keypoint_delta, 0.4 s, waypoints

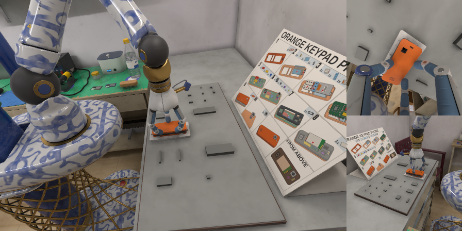R -65 394 432, 0 100 0, 7 0 -100, 50, tips 0 -34 147, 26 17 146, -28 18 146. Base. Camera 453, -8 63 77, 99 12 0

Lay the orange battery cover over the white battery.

R500502502500500485495500515t500504499i499497499m501498500 B500500500
